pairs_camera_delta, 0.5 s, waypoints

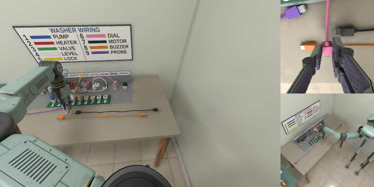R -445 83 634, -8 84 54, 100 8 2, 17. Base. Head -5 42. Camera 554, 0 -74 -67

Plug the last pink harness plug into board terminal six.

position x=+24 y=-48 z=-24 rotation rx=+40.0 ry=+2.0 rz=-1.6 grip=-17 | base forward=+0 left=+0 turn_left=+0.0 | head pan=-0.1 tilt=+0.0
